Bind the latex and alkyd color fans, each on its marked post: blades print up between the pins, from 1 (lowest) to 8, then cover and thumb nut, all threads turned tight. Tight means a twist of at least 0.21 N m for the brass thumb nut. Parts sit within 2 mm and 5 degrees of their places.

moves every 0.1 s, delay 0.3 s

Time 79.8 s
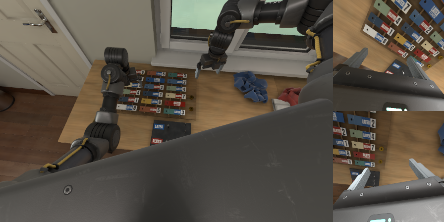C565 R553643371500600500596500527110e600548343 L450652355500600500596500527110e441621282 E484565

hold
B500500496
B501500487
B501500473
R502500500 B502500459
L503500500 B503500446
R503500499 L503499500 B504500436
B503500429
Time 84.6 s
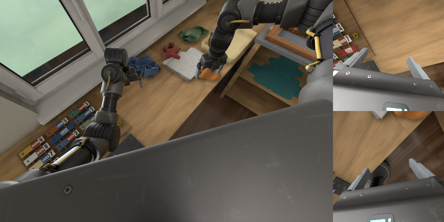C565 R553643372500600500596500527110e600548343 L450652355500600500596500527110e441621282 E484565

E600492
E626490
E640488
E638488
E622490
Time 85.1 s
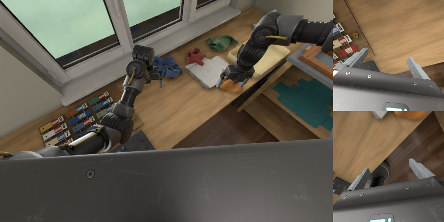C564 R580643357500600500600500507110e621548320 L476653362500600500600500507110e452621292 E496564

E593492
E556496
hold
hold
hold
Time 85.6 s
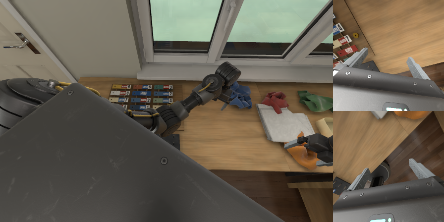C560 R640644274500600500580500440110e647549220 L564654346500600500580500441110e500622308 E537560

hold
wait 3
L501499503502500500500
L503496510505501499500
L505491520510502497500
L508486528515502495500
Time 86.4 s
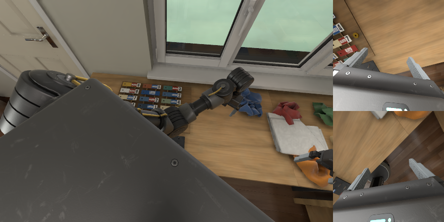C560 R642644266500600500577500436110e646549211 L570654342500600500577500436110e505622308 E540560

L512481535520503494500
L516476540524505492500
L518472541527508491500
L519468540528511490500
L519468536528514490500
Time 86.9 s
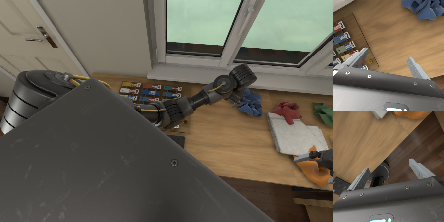C560 R642644266500600500577500436110e646549211 L575647355507597525575511434110e502620315 E540560

L518471530526518490500e475480544
L513479522524521492500e471476546
L505489516520524495500e466471548
L493502513515526500500e461468547
L478512515511527506500e455462546
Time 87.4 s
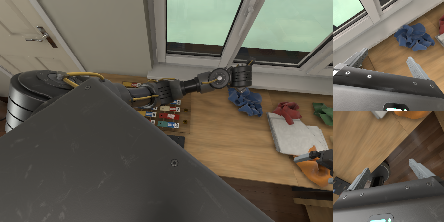C560 R642644266500600500577500436110e646549211 L584633372529574560564531430110e493613336 E540560

L460521518508526512500e450458542
L442526520503524516500e446455537
L424530521498520520500e444454531
L408533520494516523500e442454524
L397533515490511524500e443455517
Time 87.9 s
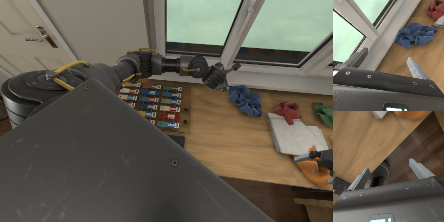C560 R642644266500600500577500436110e646549211 L577635381554560559528553420110e472595360 E540560

L390530508487506524500e444459510
L387525501484502523500e448465503
L387520494483499521500e449468498
L395514487483496519500e454472495
L406509481483494517500e459479492
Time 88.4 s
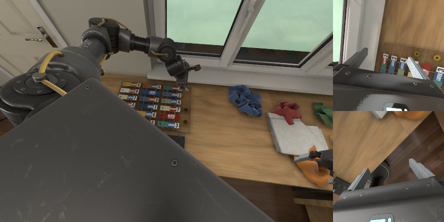C560 R642644266500600500577500436110e646549211 L531651389540584538487546412110e443572370 E540560

L420505478484494514500e466484491
L434503478486494511500e474486492
L448501479489495509500e479488493
L464499484492496506500
L479499490495497504500
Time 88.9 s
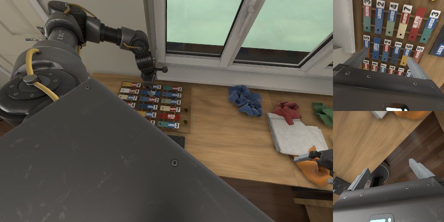C560 R642644266500600500577500436110e646550211 L480658382510599512484514402110e420560367 E540560

hold
L499500499
hold
hold
L500500500
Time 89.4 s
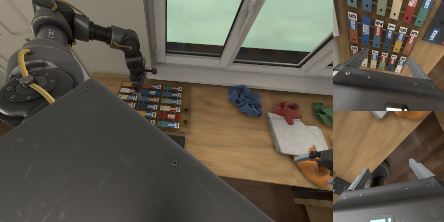C560 R642644266500600500577500436110e646549211 L463658375500600500490500401110e412557365 E540560

R500503500e500504500 L500504500e500504500
R500511500e500511500 L500511500e500511500
R500520500e500519500 L500519500e501518500
R500524500e500522501 L500524500e502520501
R500525500e500523501 L500525500e502522501
R500524500e500524500 L500524500e501524500
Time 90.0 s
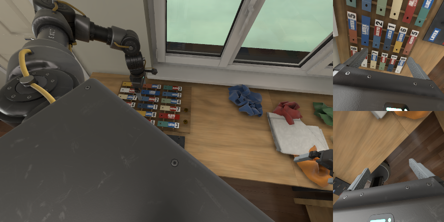C560 R643644266500600500577500436110e646551211 L463658375500600500490500401110e412558365 E540560

R500520500e500520500 L500519500e500521500
R500520499e500520500 L500520500e500521500
R499520499e500521499 L500520500e500521500
R500521500e500521499 L500521500e500521500
R500518500e500520499 L500518500e499520500
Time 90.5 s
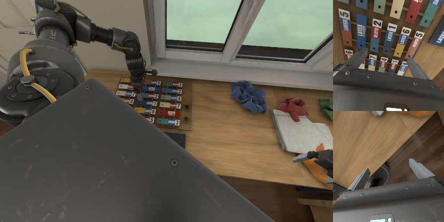C560 R642646266500600500577500436110e646551211 L463660375500600500490500401110e413557365 E540560

R500512500e500515499 L500512500e498517499
R500504500 L500504500e500507500
Le500501500
hold
hold
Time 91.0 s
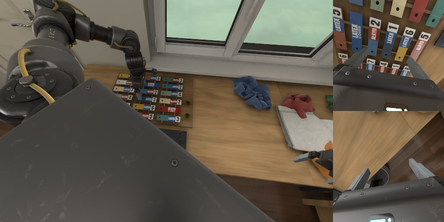C560 R642644266500600500577500436110e646550211 L463658375500600500490500401110e412557365 E540560

hold
L500507500500500500460
L500516500500500500460
L500528500500501500460
L500536500
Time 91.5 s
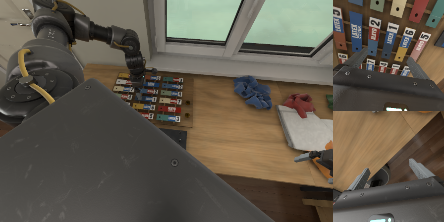C560 R642644266500600500577500436110e646550211 L463658375500600500490500401110e412556365 E540560

L499533501500501500460
L500523500500500500470
L500511500
hold
hold
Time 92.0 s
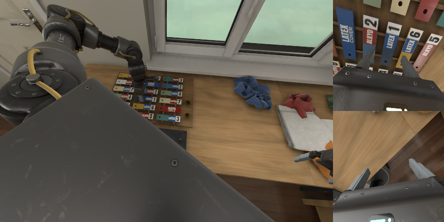C560 R642644266500600500577500436110e646550211 L463670375500600500489500401073e416563366 E540560

hold
hold
L500508500
L501516500
L500515500
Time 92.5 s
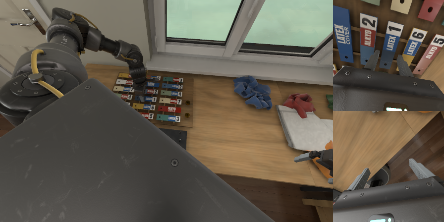C560 R642644266500600500577500436110e646550211 L463674375500600500489500401050e417565366 E540560

L500507501
L500502500
hold
hold
L500500500500500500478
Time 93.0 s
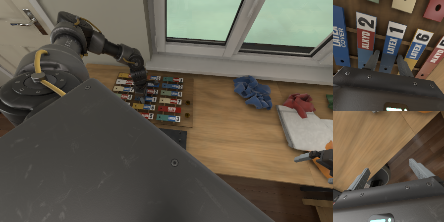C560 R642644266500600500577500436110e646550211 L463679376500600500489500401050e419567366 E540560

hold
hold
hold
hold
hold
hold
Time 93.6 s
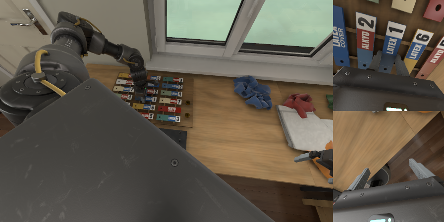C560 R642644266500600500577500436110e646550211 L463679376500600500489500401037e419568366 E540560

hold
L500492500
L500483499
L503468494e492483500
L509459486e493478501
L519463469e503486503
L529476453e516497507
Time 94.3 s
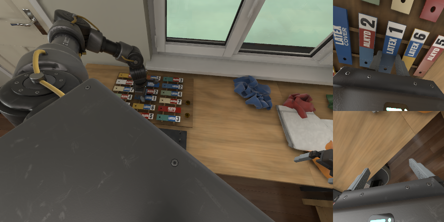C560 R642644266500600500577500436110e646550211 L463675375500600500489500401037e418566366 E540560

L535489444e532506511
L536497443e546509513
L536500442
L536499442
L536500440
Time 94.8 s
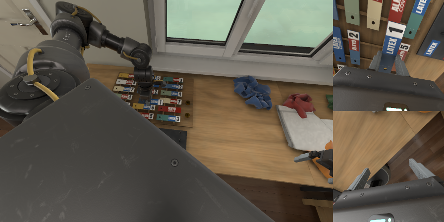C560 R642644266500600500577500436110e646550211 L476661355500600500489500401037e423561368 E540560

L536500441e584516497
L533501446e587506492
L529503452e581505485
L520506467
L511508480
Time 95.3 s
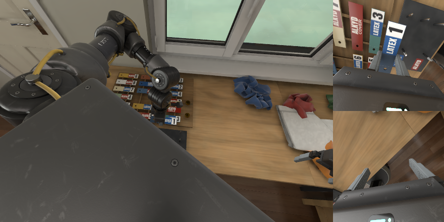C560 R642644266500600500577500436110e646550211 L494661325500600500489500401037e457569372 E540560

L504506492
hold
hold
L500500500
L500501500
